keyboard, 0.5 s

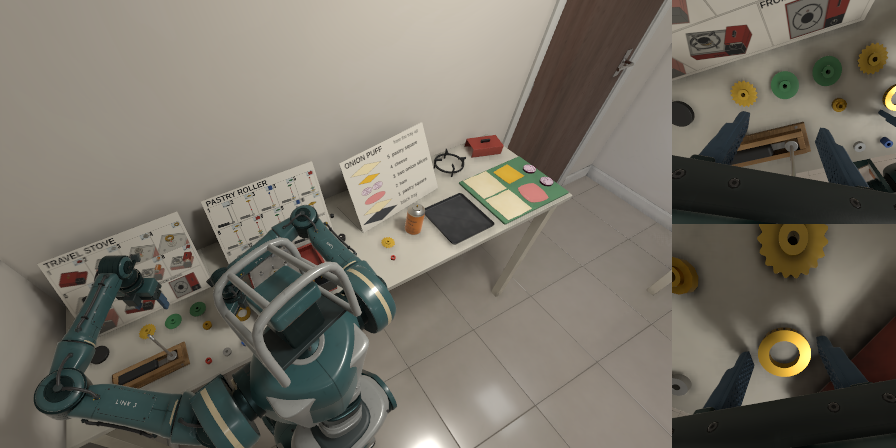R -374 1086 541, 0 100 1, 30 0 96, 72. L -605 940 498, 0 100 1, 100 0 -2, 75. Base. Camera 1101, -4 76 65, 100 5 0

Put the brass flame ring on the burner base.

R> x42
